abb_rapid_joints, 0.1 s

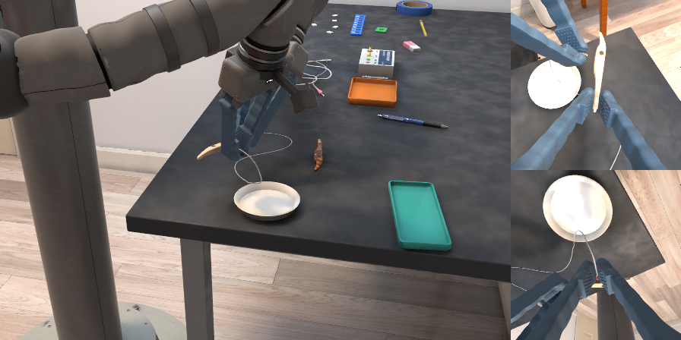R joints 53 24 -56 89 130 -142 124, 477 -103 89, -31 11 -94, -23 -97 -4, 2. L joints 57 35 -79 103 103 -60 145, 456 -32 74, -5 -68 -73, -96 24 -16, 6. Camera 870 -792 487, -40 78 -48, 89 46 0
T_ROB_R: MoveAbsJ [53.0,23.9,-55.6,88.9,129.6,-141.6,123.7], vmax, fine, tool0;
T_ROB_R: g_MoveTo 2.5;
T_ROB_L: MoveAbsJ [56.9,35.3,-79.2,103.1,102.7,-59.6,144.7], vmax, fine, tool0;
T_ROB_L: g_MoveTo 5.8;

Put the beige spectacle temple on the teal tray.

T_ROB_R: MoveAbsJ [56.0,23.4,-59.6,82.4,135.4,-140.0,120.6], vmax, fine, tool0;
T_ROB_R: g_MoveTo 0.0;
T_ROB_L: MoveAbsJ [56.6,35.8,-78.7,103.6,102.8,-58.9,143.4], vmax, fine, tool0;
T_ROB_L: g_MoveTo 0.1;
